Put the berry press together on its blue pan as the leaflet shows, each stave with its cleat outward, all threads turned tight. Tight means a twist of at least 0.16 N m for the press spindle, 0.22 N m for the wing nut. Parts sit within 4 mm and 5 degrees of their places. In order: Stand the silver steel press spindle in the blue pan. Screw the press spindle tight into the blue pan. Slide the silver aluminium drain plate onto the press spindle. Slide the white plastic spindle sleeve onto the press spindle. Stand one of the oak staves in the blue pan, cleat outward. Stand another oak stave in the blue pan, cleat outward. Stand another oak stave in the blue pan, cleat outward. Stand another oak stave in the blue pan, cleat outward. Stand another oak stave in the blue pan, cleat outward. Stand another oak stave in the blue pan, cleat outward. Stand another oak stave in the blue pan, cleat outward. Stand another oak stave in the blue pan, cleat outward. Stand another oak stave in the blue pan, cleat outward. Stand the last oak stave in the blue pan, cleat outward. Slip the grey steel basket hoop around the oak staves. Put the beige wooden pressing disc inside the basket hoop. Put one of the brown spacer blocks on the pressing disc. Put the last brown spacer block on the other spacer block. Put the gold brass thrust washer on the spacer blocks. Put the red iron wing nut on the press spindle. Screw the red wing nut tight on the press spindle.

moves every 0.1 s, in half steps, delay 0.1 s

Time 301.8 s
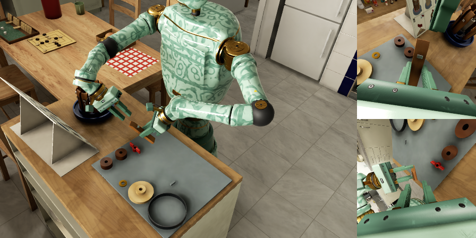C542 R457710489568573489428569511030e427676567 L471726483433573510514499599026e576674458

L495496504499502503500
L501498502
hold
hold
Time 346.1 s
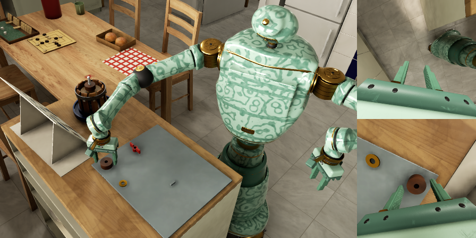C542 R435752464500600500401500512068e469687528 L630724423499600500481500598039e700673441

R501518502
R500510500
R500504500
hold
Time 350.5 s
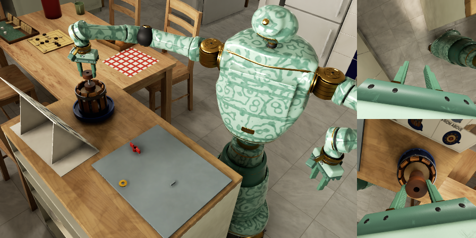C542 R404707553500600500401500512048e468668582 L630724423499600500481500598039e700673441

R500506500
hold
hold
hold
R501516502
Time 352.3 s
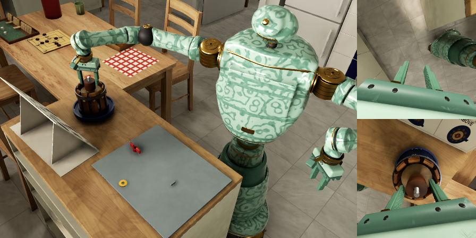C542 R404717553500600500401500512062e469668584 L630724423499600500481500598039e700673441

R501486502
R501466502
R506450489
R515442465
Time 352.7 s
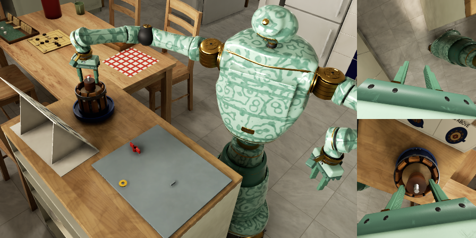C542 R404713553500600500401500512062e469668584 L630724423499600500481500598039e700673441

R527462438502500499497
R536500418
R541530405
R544540402
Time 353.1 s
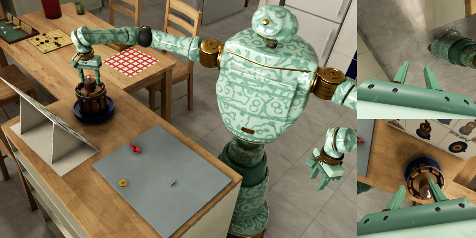C542 R410708540499600501401499512059e468668581 L630724423499600500481500598039e700673441

R546542401
R546542401
R544542402497500499497e487512460
R544542402e489512455
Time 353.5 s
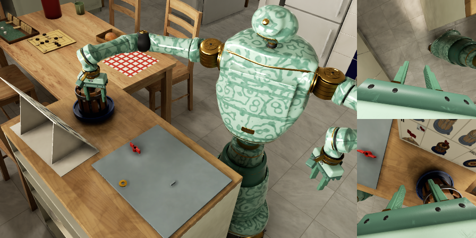C542 R419717519500600501401500512056e466671575 L630724423499600500481500598039e700673441

R544540402e487510447
R546542401500500500500e490520439
R545540399e491520432
R544542402
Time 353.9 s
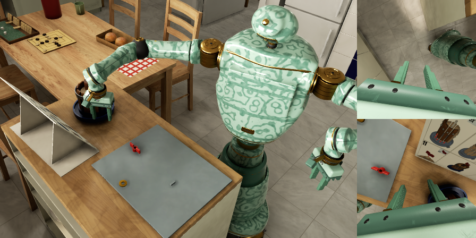C542 R429726498500600501401500512056e463674564 L630724423499600500481500598039e700674441

R542540403498500501497
R545540404
R545540404
R545540404
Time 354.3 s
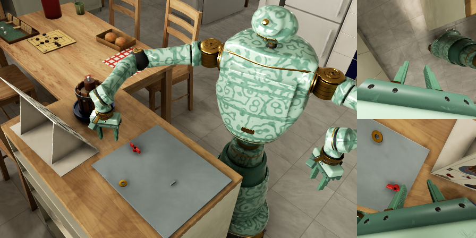C542 R437734481500600500401500512053e463679548 L630724423499600500481500598039e700674441

R544542402500500500500
R544542402
R543540404498500501497
R542540407
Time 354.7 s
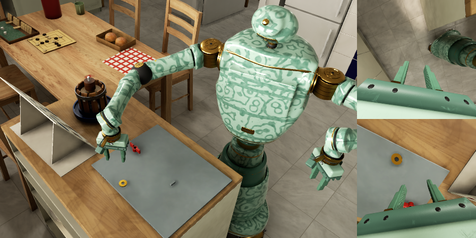C542 R447744458501600501401501512053e467684529 L630724423499600500481500598039e700674441

R536534418
R527526438
R516514462
hold
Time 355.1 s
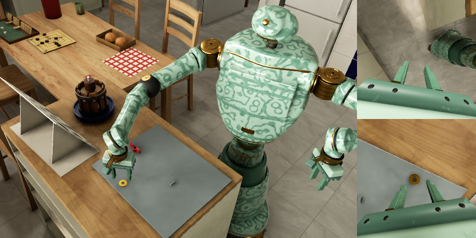C542 R454750442501600500401501512050e476687512 L630724422499600500481500598039e700674441

hold
hold
R500500500
hold
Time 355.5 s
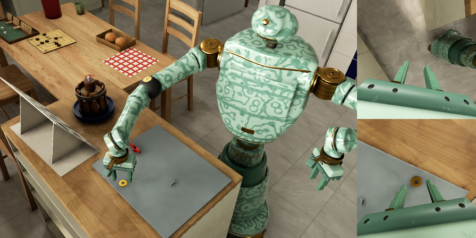C542 R455751441500600500401500512050e478688510 L630724423499600500481500598039e700674441

hold
R501502502
R500506500501500502500
R500510500
R502510499500498500500
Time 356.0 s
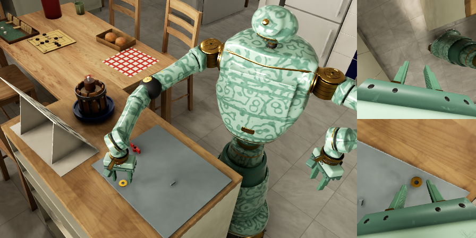C542 R455751441500600500401500512050e478688509 L630724423499600500481500598039e700674441

R500510500
R500510500
R500512500
R501512502
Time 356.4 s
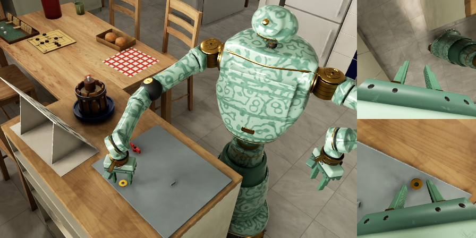C542 R455754441500600500401500512050e479689509 L630724423499600500481500598039e700674441

R501510502
R498510501
R500510500
R501510502
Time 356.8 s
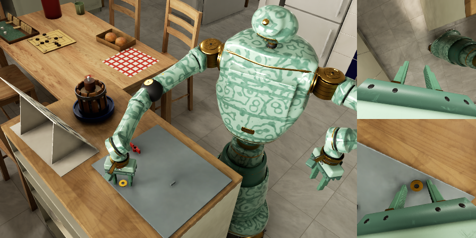C542 R455756441500600500401500511050e479690508 L630724423499600500481500598039e700674441

R500498500
hold
hold
hold
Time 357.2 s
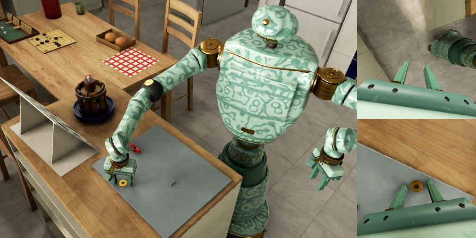C542 R455756441500600500401500512050e480690508 L630724423499600500481500598039e700674441

hold
hold
hold
R503498501500500500460
R503498501500500500460
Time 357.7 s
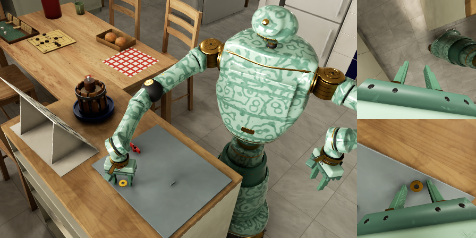C542 R455756441500600500401500512050e480690508 L630724423499600500481500598039e700674441

R501498502500500500467
hold
R500496500
R500480500
R500460504
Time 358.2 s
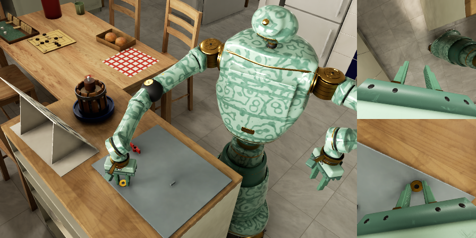C542 R455756441500600500401500511029e479690508 L630724423499600500481500598039e700674441

R491444524
R481440546
R468444571
R462452587
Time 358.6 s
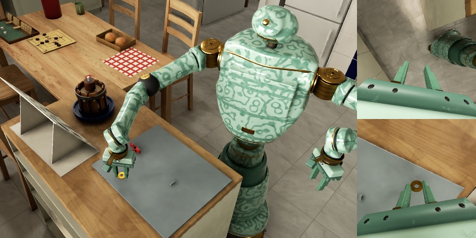C542 R453746445499600500401499512029e474686515 L630724422499600500481500598039e700674441

R459460595
R458462597
R458462597
R458462597
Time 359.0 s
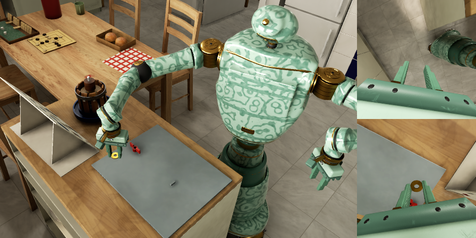C542 R445737463499600500401499512029e466682533 L630724423499600500481500598039e700674441

R460462597
R460462597
R460462597
R458462597
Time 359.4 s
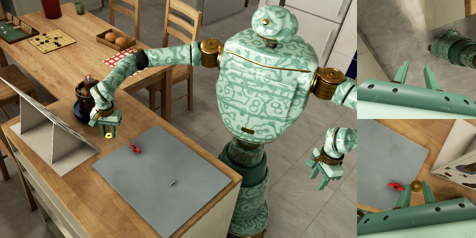C542 R437730480499600500401499512029e463678551 L630724423499600500481500598039e700674441

R457462596
R459462595
R459462595
R460462597
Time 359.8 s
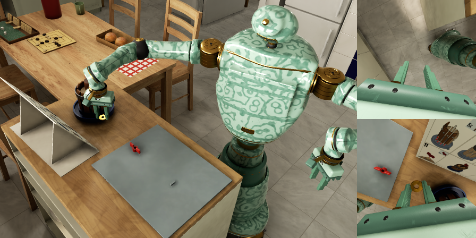C542 R427722503499600500401499511029e464674565 L630724423499600500481500598039e700674441

R460462597
R461464594
R458464593
R459462595
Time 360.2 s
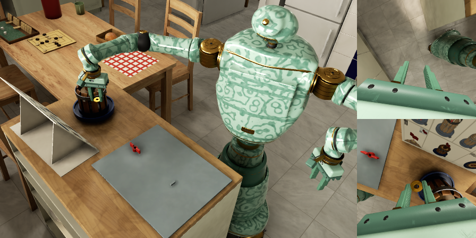C542 R418714522500600500401500511029e466670576 L630724423499600500481500598039e700674441

R460462592
R464466586
R471474568
R480482548
